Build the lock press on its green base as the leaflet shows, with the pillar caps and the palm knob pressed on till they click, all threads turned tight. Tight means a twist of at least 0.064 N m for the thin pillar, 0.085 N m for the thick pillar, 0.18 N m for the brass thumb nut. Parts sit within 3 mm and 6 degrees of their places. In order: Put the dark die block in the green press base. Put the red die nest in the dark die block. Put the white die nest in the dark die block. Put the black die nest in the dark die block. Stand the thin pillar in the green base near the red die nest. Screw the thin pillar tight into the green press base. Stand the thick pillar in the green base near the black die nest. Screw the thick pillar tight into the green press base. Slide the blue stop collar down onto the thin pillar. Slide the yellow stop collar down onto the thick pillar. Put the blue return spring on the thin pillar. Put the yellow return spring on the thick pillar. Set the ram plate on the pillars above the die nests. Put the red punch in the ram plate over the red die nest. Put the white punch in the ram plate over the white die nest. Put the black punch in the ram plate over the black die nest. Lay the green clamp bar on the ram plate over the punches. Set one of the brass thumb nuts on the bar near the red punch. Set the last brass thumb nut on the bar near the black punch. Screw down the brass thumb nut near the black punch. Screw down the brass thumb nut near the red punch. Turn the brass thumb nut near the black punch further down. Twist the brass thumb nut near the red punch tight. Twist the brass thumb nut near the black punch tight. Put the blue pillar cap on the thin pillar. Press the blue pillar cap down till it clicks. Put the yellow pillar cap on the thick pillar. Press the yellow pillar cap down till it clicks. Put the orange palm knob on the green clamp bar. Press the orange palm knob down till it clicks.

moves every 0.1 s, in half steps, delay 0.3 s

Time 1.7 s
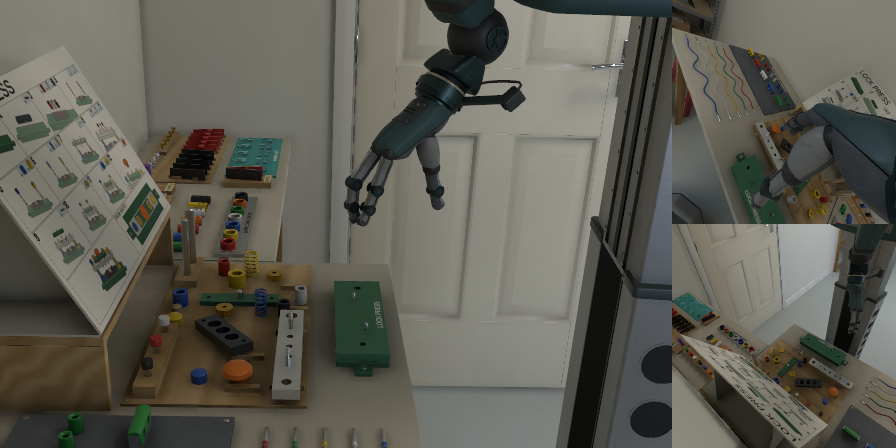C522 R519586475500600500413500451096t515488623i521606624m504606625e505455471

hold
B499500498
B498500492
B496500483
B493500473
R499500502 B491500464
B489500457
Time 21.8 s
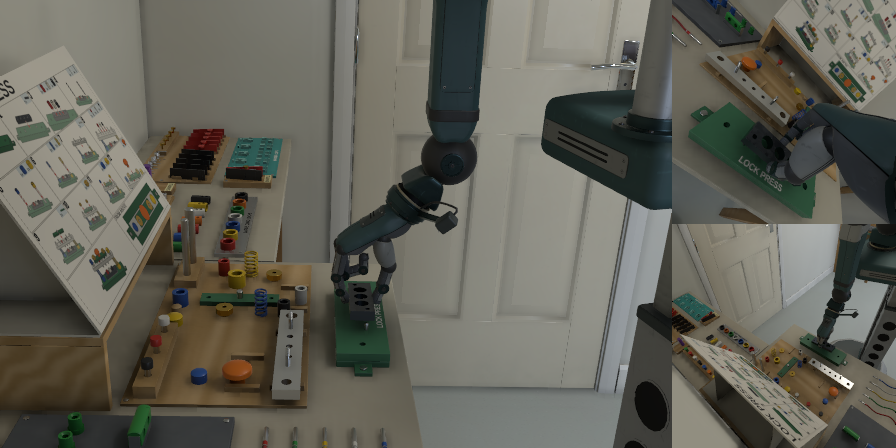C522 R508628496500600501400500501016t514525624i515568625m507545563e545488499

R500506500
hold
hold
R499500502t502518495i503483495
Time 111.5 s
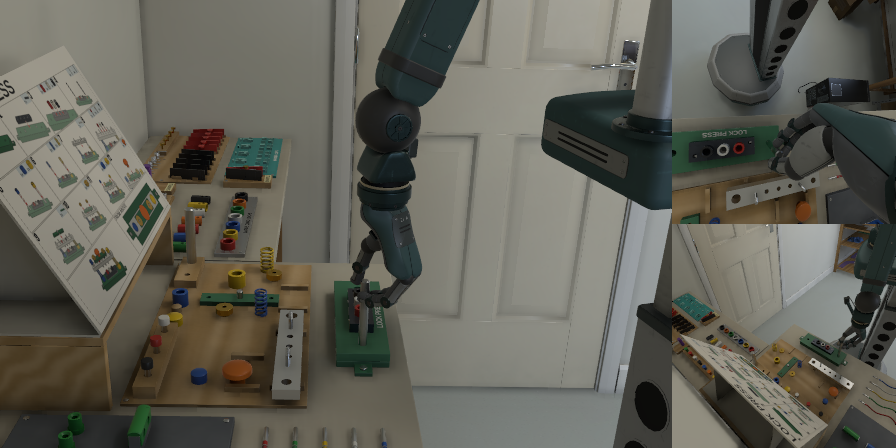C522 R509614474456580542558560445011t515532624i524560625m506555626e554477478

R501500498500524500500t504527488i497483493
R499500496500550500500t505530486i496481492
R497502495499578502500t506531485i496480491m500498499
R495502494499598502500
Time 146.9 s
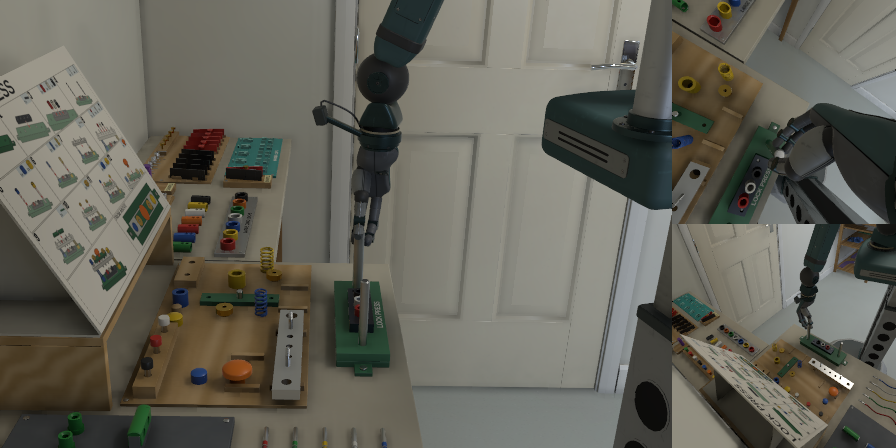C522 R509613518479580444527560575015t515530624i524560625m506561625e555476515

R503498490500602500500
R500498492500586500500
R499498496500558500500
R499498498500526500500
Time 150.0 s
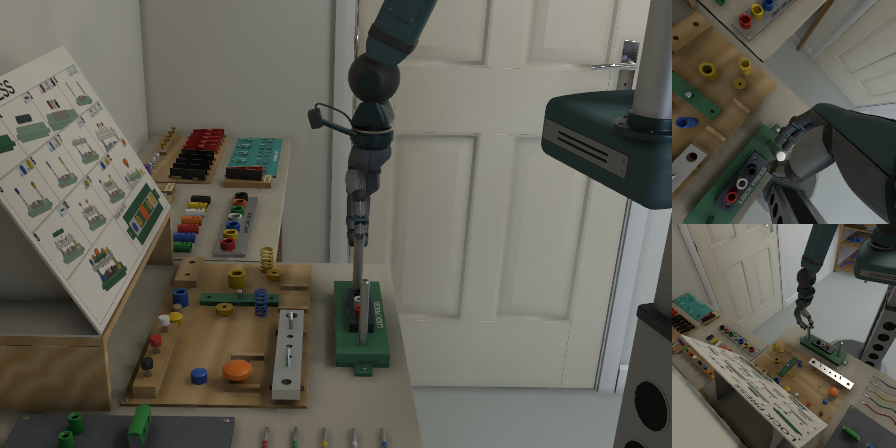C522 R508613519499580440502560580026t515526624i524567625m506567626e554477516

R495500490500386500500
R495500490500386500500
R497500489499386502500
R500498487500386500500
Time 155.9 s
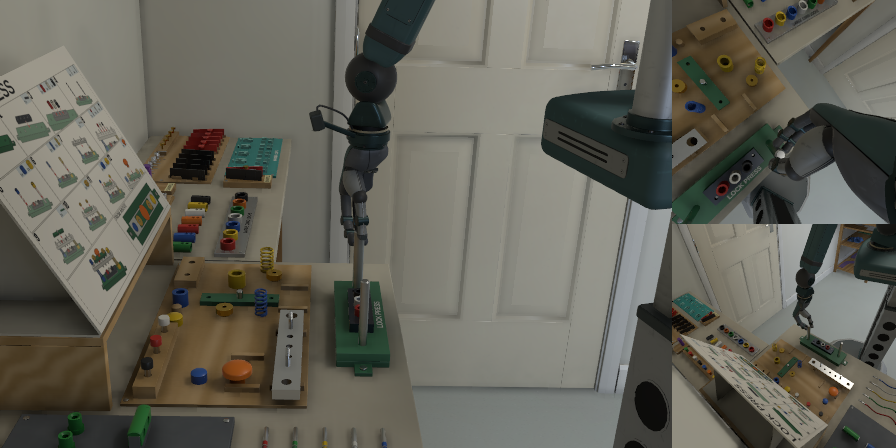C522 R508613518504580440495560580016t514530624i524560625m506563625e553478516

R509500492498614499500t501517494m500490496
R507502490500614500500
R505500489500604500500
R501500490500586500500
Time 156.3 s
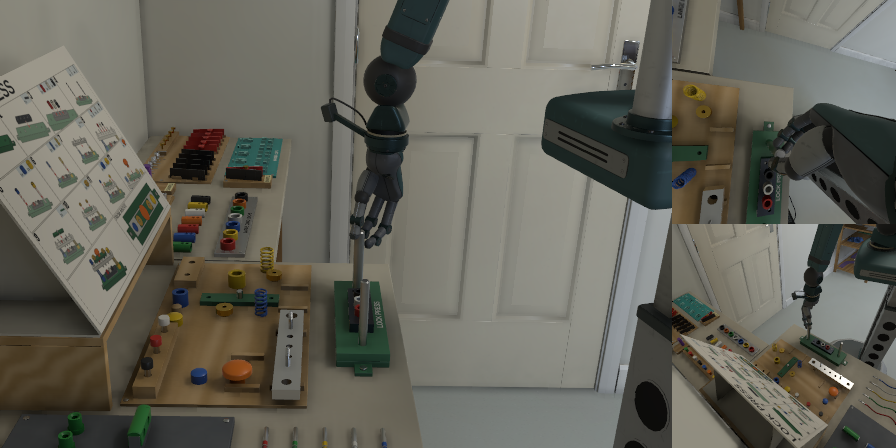C522 R509613518458580456555560558016t515531624i524560625m505563625e555475514

R500500494500558500500
R499500496500526500500
hold
R500500500
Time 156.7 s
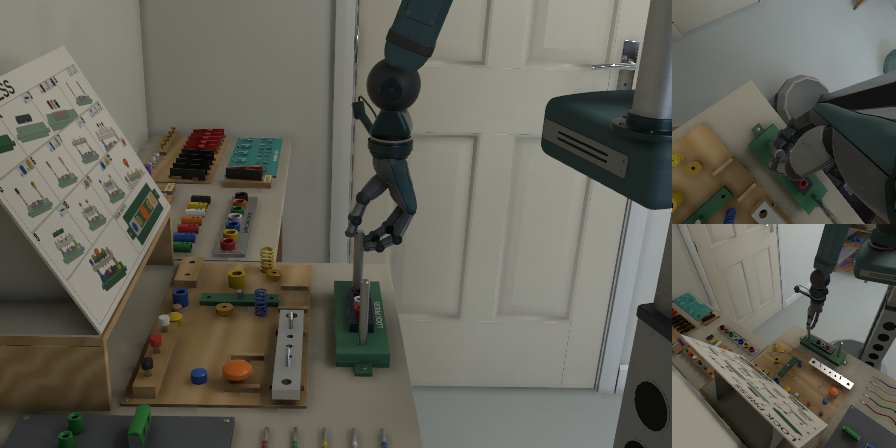C522 R509613518440580493579560509016t515531624i524560625m505563625e555474509

hold
Rt500509498i499496499m500495498
Rt499500500i500499500m500500501
Rt500498500i500502500m500502500
Rt500496500i500505500m500505500
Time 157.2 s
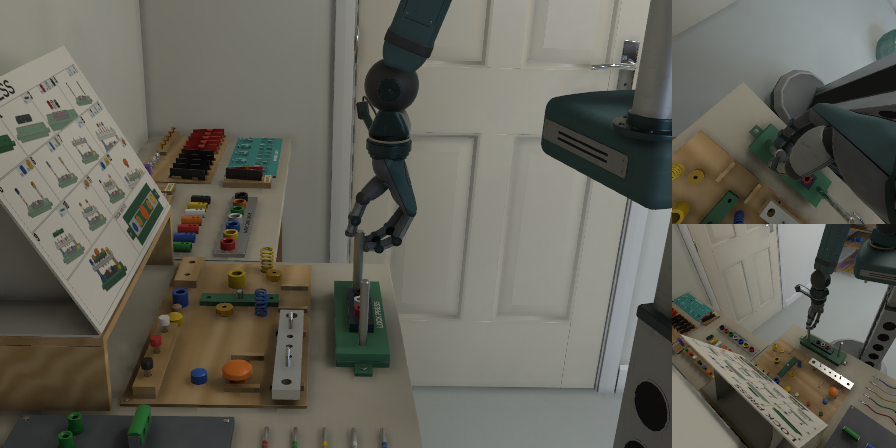C522 R509613518441580497580560504016t514530624i524560625m505563625e554474508

Ri500504500
Rm500503500
Ri500502500
Ri500502500m501500500
Rt501500500
hold
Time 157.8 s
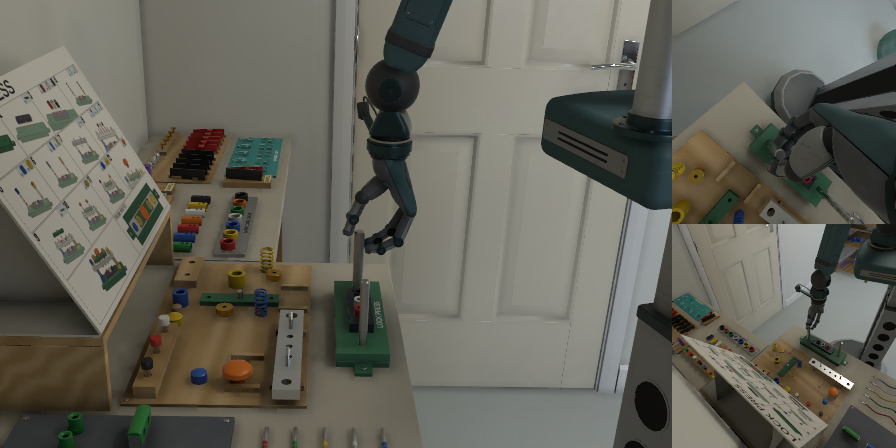C522 R509613518440580497580560505025t514526624i524565625m505567625e555474508

R499500502500486500500i500501500
R499500504500460500500
R498500508500430500500
R497500512500406500500
R495500511500392500500
R493500508500386500500
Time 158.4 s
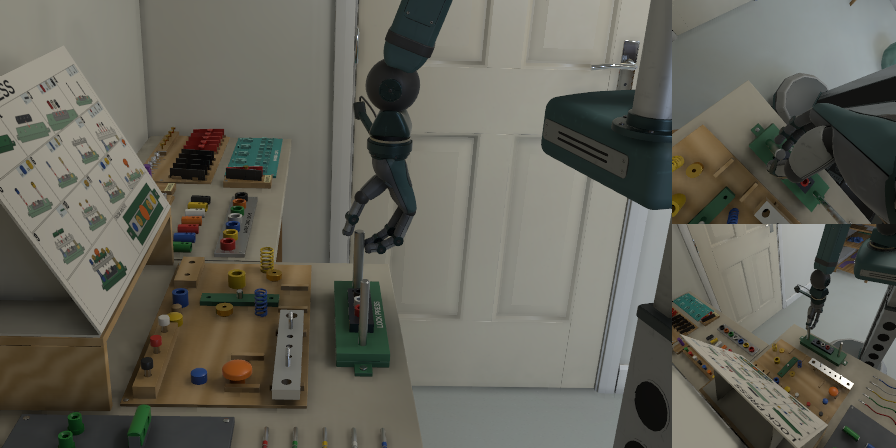C522 R509613518441580489579560515026t515526624i524567625m506567625e555474509

R492500506500384500500
R488500505499384502500
R489500503500386500500
R488500499500386500500
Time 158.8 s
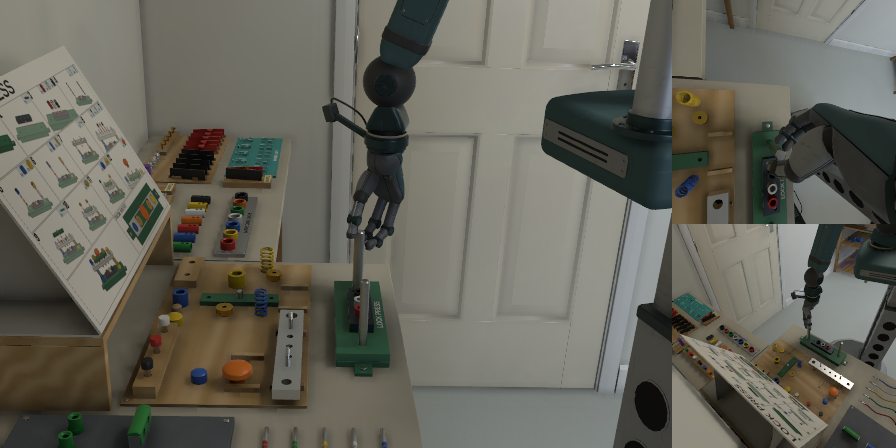C522 R509613518465580452548560564026t515526624i524567625m506567625e555475514

R489500495500386500500
R490500493500384500500
R492498493500384500500
R494500492499386502500
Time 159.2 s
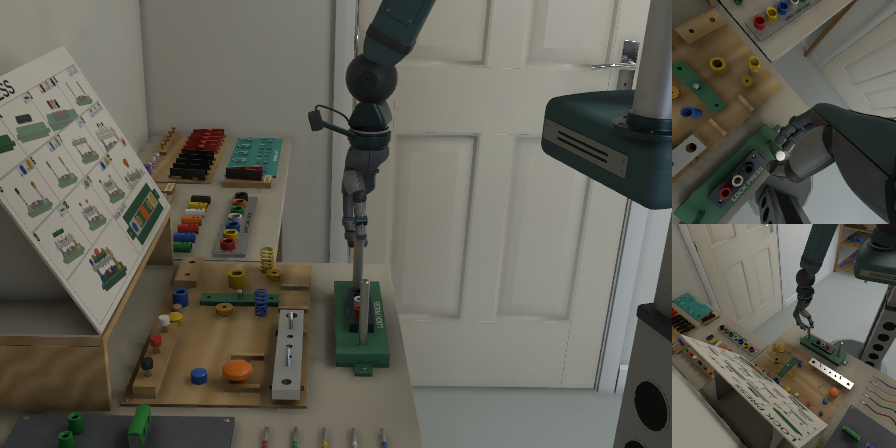C522 R508613518512580441485560578026t515526624i524567625m506567625e553478516

R495500490499386502500
R497500489500386500500
R500500487500386500500
R503500488500386500500
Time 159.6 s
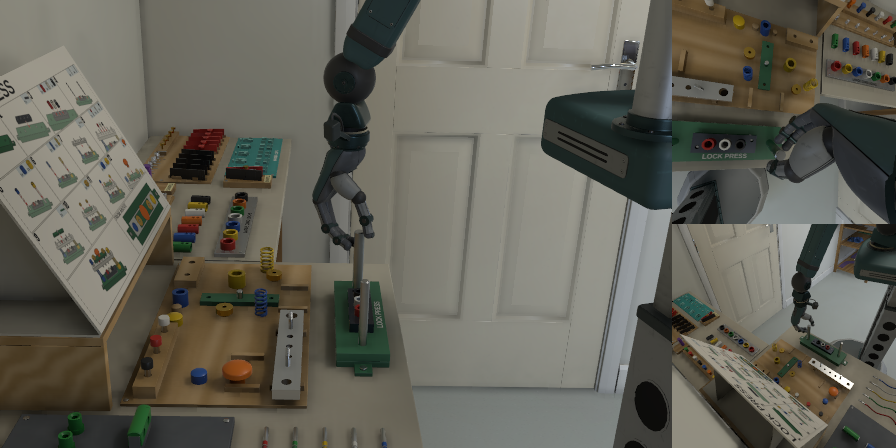C522 R507613518552580469431560540026t515526624i524567625m506567625e550481514

R505500489500386500500
R507500490500386500500
R509500490500386500500
R510498493500386500500
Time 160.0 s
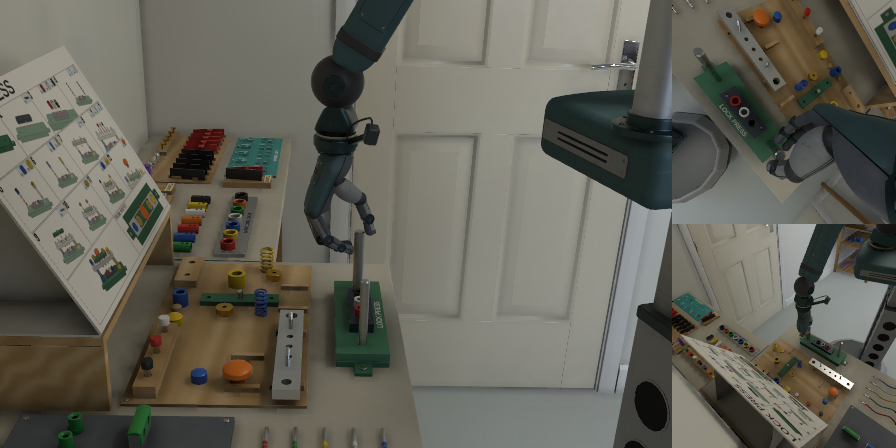C522 R507613517557580518424560476026t515526624i524567625m506567625e549482510

R511498497500386500500
R513500500500386500500
R512500501500396500500
R510500501500414500500
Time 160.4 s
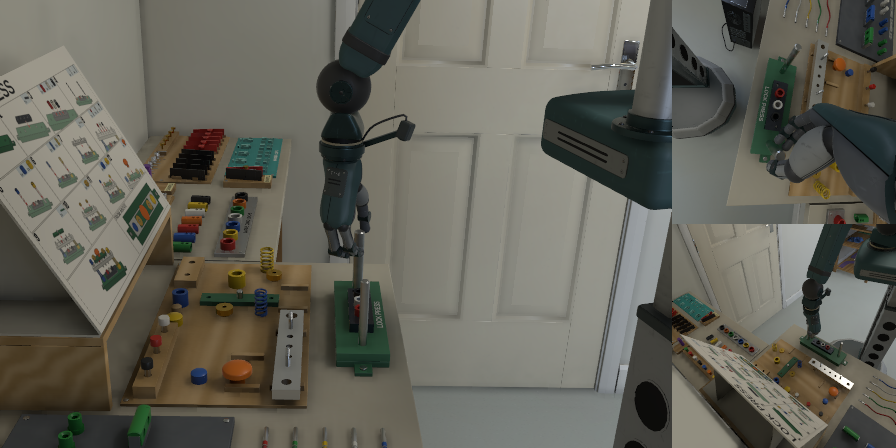C522 R508613517525580555466560427026t515526624i524567625m506567625e549480506

R506500502500442500500
R502500501501472498500
hold
R500500500500500500500
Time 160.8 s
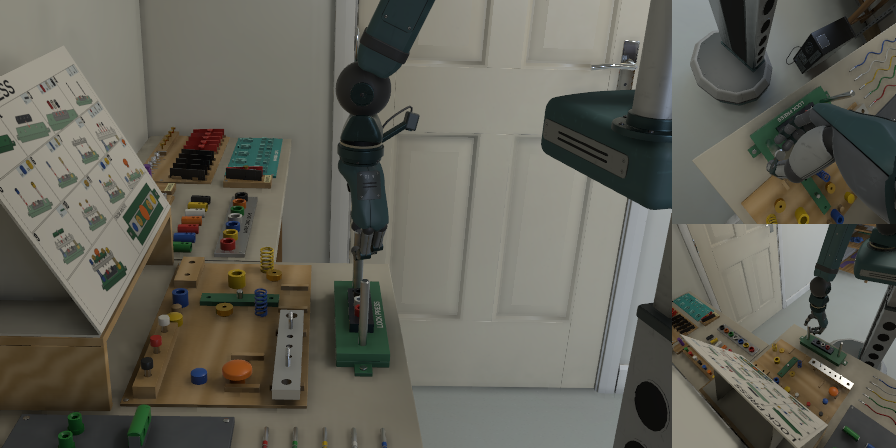C522 R508613517481580557524560424026t515526624i524567625m506567625e551477504

hold
hold
Rt500505500i500496500m500495500
hold
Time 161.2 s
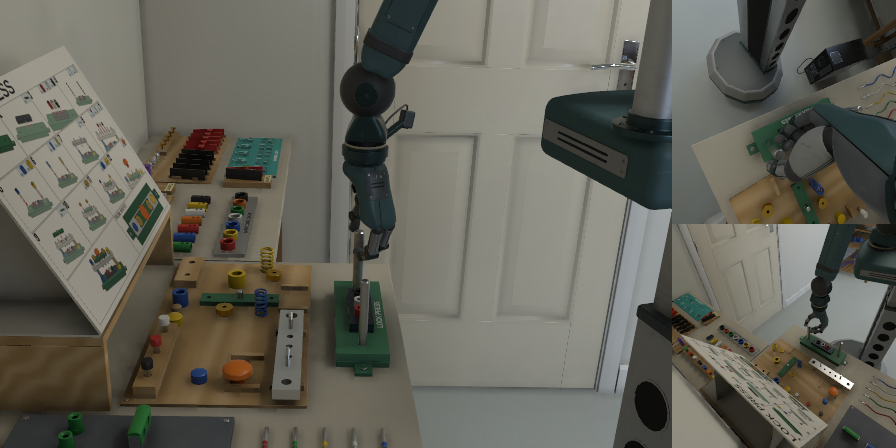C522 R508614517475580555534560428026t515526624i524567625m506567625e552477504

Ri500496500m500495500
Rt500499500i500496500m500494500
Ri500496501
Ri500495500m500493499
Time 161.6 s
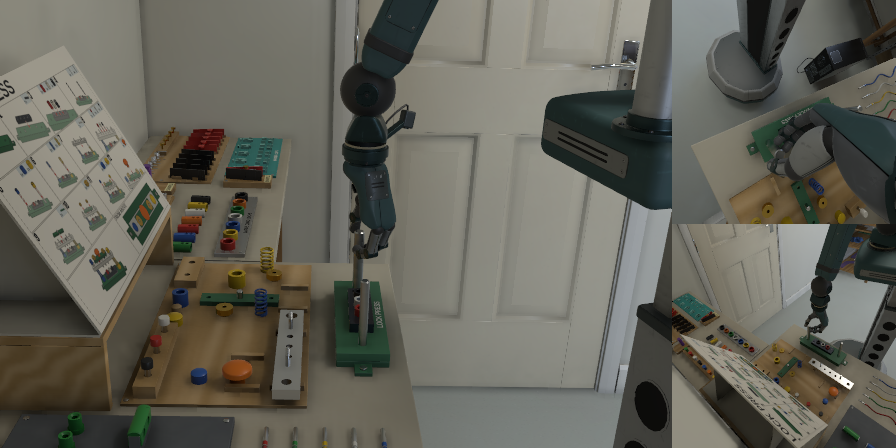C522 R508613517475580555534560428020t515529625i524564625m506563626e552477504

Ri500494500m500492499
Ri500499500
Ri499500499m500492498
Ri499501499m500491498
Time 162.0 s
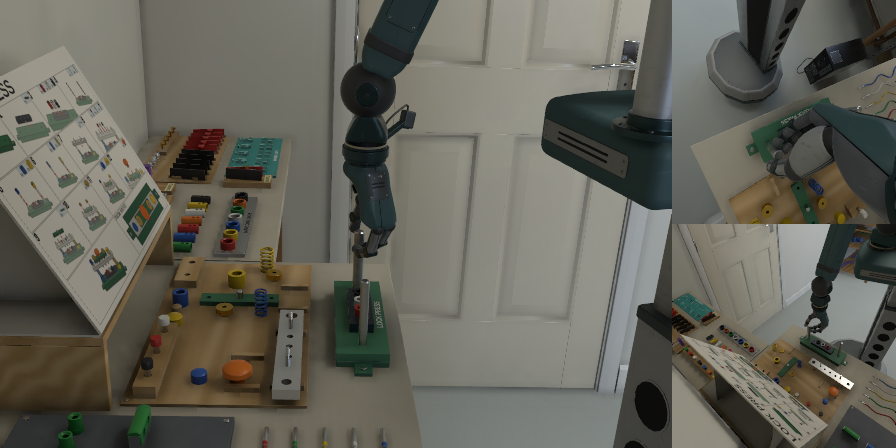C522 R508613516475580555534560428019t515527625i524560626m506561627e552477504

Rt500509498i499494498m500493496
Rt501522493i498487496m499487493
Rt503533487i497481493m499481489
Rt504536485i496480492m499480489
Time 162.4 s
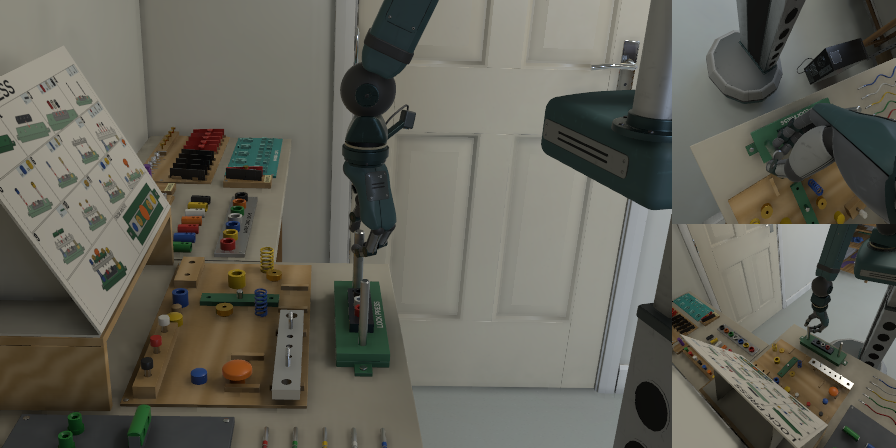C522 R508613516474580555534560428019t515526625i524561625m506560628e552477504

R501500504500514500500i495479491m499483491
R501500504500538500500m498484491
R498500501500564500500t505534485i494477490m500496499
R493502502500588500500t507533485m501497499
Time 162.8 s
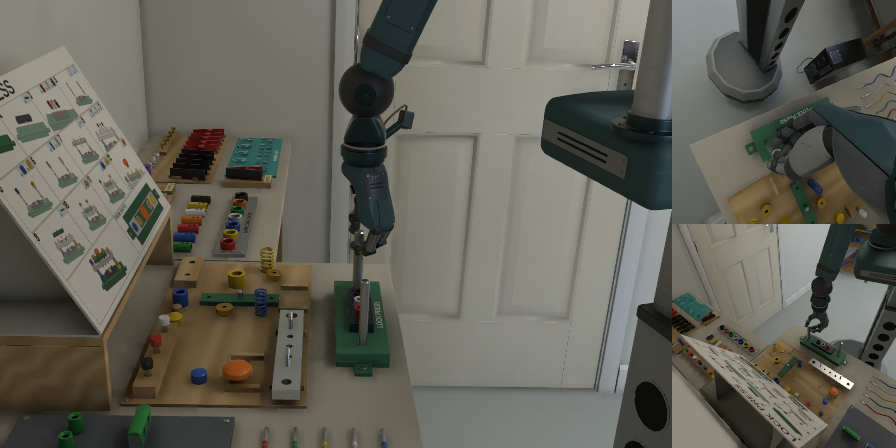C522 R508613516475580555533560427010t515530624i526559626m506551623e551477504

R491502502499604502500
R495502503499608502500t507531486i493481492m500492495
R495502503500610500500
R496502505500610500500
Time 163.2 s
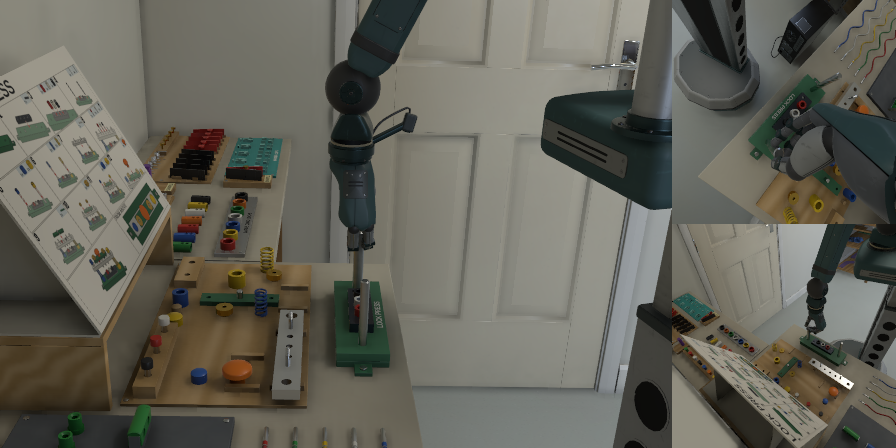C522 R507613517506580560494560420004t511534623i528558626m506548622e550479504

R498502506501608502500t508533485i492477491m498488494
R500502506501608502500
R500502506501610502500
R500504508500610500500
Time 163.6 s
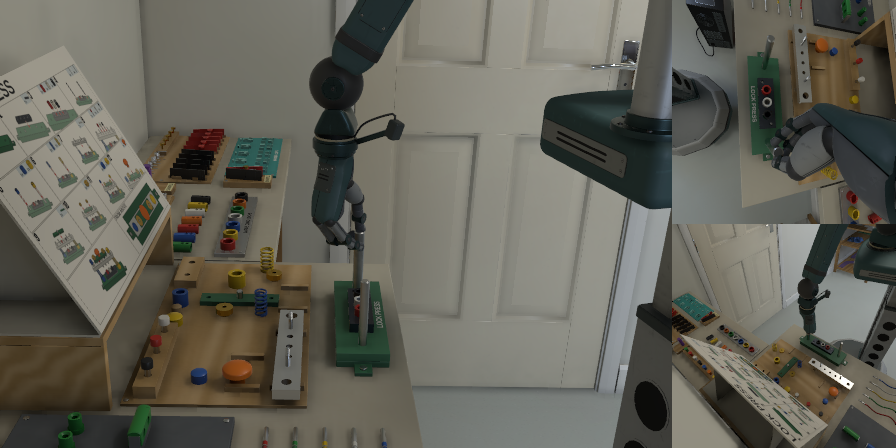C522 R507613518547580538439561449005t511534623i528560626m506548622e549482508

R504502507500608500500
R507502506500608500500t509535484i498473489m499491494
R509502505501600498500
R508502500499582498500
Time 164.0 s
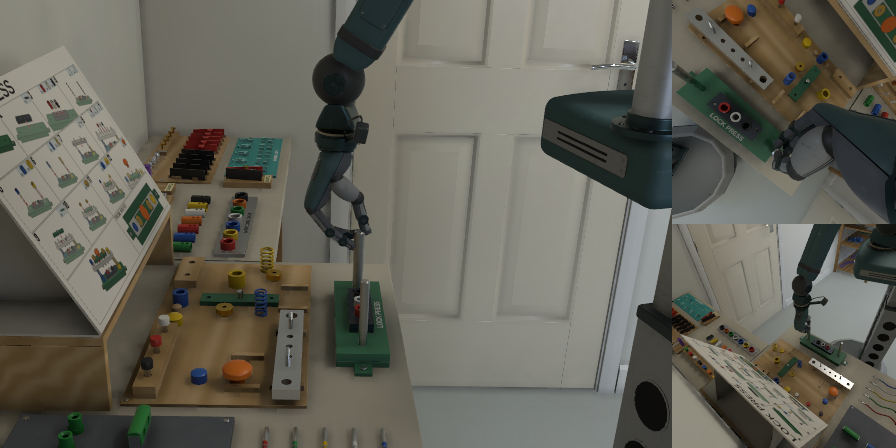C522 R507613519560580495420560507005t509533623i520561627m506546623e549482512

R507502498501554498500t512529488i495478492m499491495
R504502495500526500500t511524491i495482493m499492496
Rt511519494i497484494m500494498
Rt510514497i499485495m500496499
